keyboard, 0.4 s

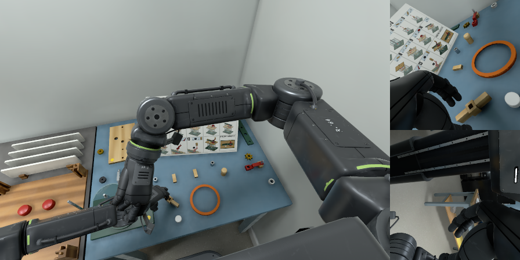R -143 406 123, -59 80 -13, 26 3 -97, 31, tips 13 17 105, 20 61 105, 6 61 105, -8 34 55, -18 33 50. L -127 704 210, 0 100 0, -56 0 -83, 36, tips 13 -15 105, 20 -63 106, 6 -63 105, -8 -33 55, -18 -33 50. Base. Camera 811, 0 79 62, 100 0 0

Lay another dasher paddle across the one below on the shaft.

L> d14 f28 w26 x1
